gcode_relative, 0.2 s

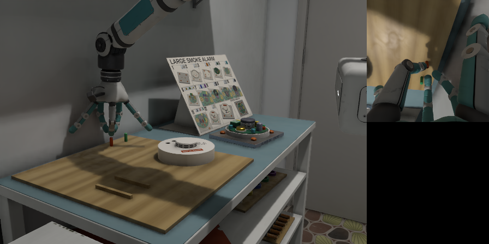R 774 -175 62, 6 -1 -100, 63 -78 5, 19, tips 0 -18 147, 110 -35 132, 10 14 147, -10 14 147, -111 -36 131. Base. Camera 187 655 326, 38 -90 -23, -92 -39 0

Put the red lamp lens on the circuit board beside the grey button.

G91 G1 X-0.1 Y-1.5 Z-0.3 A0.0 B0.0 C0.0 S19.5
